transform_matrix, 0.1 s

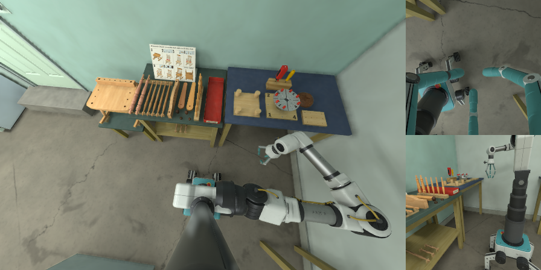R 297 -381 932, 0 0 -100, -71 -71 0, 36, tips 0 -24 200, 22 12 200, -21 12 200. Base. Camera 60 -5 1851, 36 4 -93, 11 -99 -1
matrix: 0.707 -0.707 0.002 0.297 -0.707 -0.707 -0.003 -0.381 0.003 0.001 -1.000 0.932; gripper: 0.036; thumb: 0.000 -0.024 0.200; index: 0.022 0.012 0.200; middle: -0.021 0.012 0.200
base: 0.000 0.000 0.000

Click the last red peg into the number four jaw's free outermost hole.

matrix: 0.707 -0.707 0.001 0.297 -0.707 -0.707 -0.002 -0.381 0.002 0.000 -1.000 0.932; middle: -0.022 0.012 0.200
base: -0.038 0.016 0.000
